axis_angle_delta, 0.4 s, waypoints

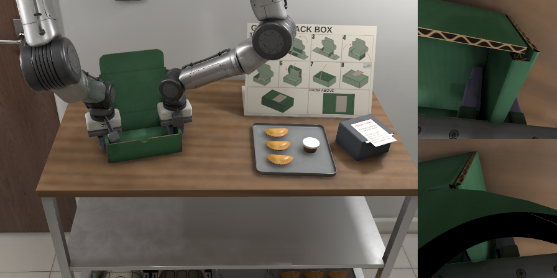R 66 -103 20, 0 1 -100, 4 -100 -1, 18. L 59 106 20, 0 0 -100, -3 100 0, 15. Base. Camera -1102 105 903, 77 -21 -61, -25 -97 2

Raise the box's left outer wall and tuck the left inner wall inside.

right position: 0.0 0.0 0.3; rotation: 0.00 0.00 1.00 0.5; gripper: 5.2
left position: 0.0 0.0 0.2; gripper: 2.6
base: 0.0 0.0 0.0
